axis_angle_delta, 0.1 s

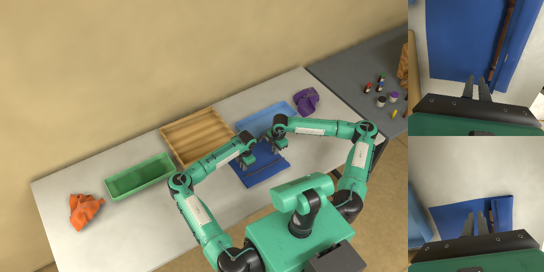R 559 -293 42, -1 0 -100, -100 -6 1, 9. L 550 -99 43, 0 0 -100, -100 -5 0, 12. Base. Camera -326 536 1566, 58 -28 -77, -46 -89 -2

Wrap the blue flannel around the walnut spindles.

right position: 3.7 0.1 0.7; rotation: -0.71 -0.66 -0.23 0.5; gripper: 1.5
left position: 3.6 0.0 0.7; gripper: 1.5
base: 0.0 0.0 0.0
